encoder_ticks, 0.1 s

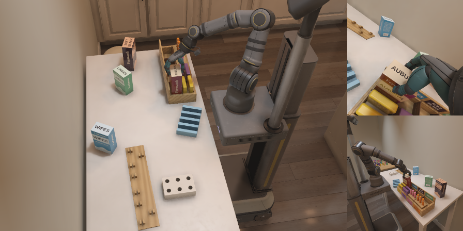R joints -41 -31 -86 130 10 36 -51, 340 -180 167, 1 25 -97, 100 1 1, 47, tips 13 7 104, 18 66 105, 4 67 106. Torso joints 575. Base. Camera 534 1112 1373, -9 -64 -76, -99 14 1
1582,1700,1073,3522,2158,2458,1464,47,13,7,104,18,66,105,4,67,106,575,0,0,2048

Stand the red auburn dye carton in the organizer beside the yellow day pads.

1565,1696,1054,3526,2155,2446,1459,32,14,18,103,18,60,105,3,63,104,575,0,0,2048
